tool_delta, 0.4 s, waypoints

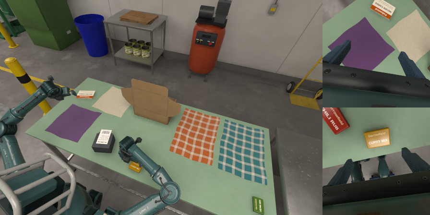R -156 922 404, 0 100 0, 93 0 -38, 110. L -611 732 761, -17 81 57, 96 1 27, 110. Base. Camera 1857, 2 74 68, 100 -2 0

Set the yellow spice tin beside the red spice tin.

R499500500 L500500499 B537498511
